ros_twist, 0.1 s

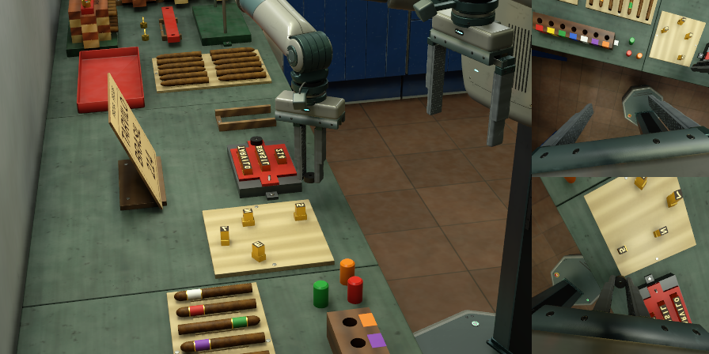R 500 -128 74, 0 1 -100, 58 -81 0, 25. L 460 250 325, 0 0 -100, 0 -100 0, 128. Base. Camera 1361 1184 921, -44 -76 -48, -86 51 -3

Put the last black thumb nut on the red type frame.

right_twist: {linear: {x: 0.071, y: -0.171, z: 0.008}, angular: {x: 0.02, y: 0.01, z: 1.58}}
right_gripper: {position: 0.000}
left_twist: {linear: {x: 0.000, y: 0.000, z: 0.000}, angular: {x: 0.00, y: 0.00, z: 0.00}}
left_gripper: {position: 0.128}
cmd_vel: {linear: {x: 0.000, y: 0.000}, angular: {z: 0.00}}
